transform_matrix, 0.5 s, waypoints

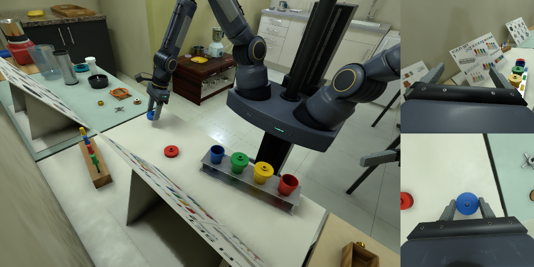R 450 -380 855, 31 -8 -95, -22 -97 0, 54. L 435 340 1079, 82 -57 -7, -56 -75 -36, 110. Base. Camera 830 218 1329, -58 -50 -64, -68 73 5
right matrix: 0.922 -0.225 0.315 0.450 -0.211 -0.974 -0.077 -0.380 0.324 0.005 -0.946 0.855; gripper: 0.054
left matrix: -0.150 -0.558 0.816 0.435 -0.329 -0.750 -0.574 0.340 0.932 -0.355 -0.071 1.079; gripper: 0.110
base: 0.000 0.000 0.000

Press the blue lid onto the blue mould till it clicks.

right matrix: 0.888 0.338 0.311 0.453 0.319 -0.941 0.112 -0.233 0.330 -0.001 -0.944 0.897; gripper: 0.044
